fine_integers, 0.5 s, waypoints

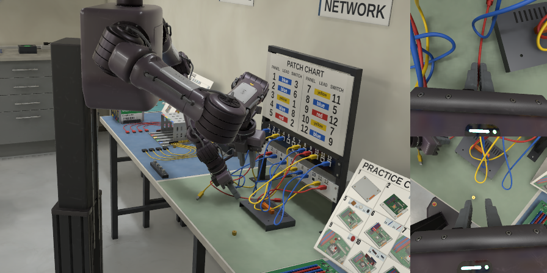R 412 36 264, 14 34 -93, 93 -38 0, 23. L 395 319 22, 57 9 -82, 16 -99 0, 4. Base. Camera 336 -1365 805, -4 95 -31, 100 6 4
41160,3620,26422,-24007,-16162,-4660,2287,39550,31873,2235,-29431,-2349,-9258,363,0,0,0

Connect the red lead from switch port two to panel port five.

41112,3629,26439,-24009,-16166,-4668,2287,28193,32761,2842,-30538,7008,-9051,0,21,11,-1
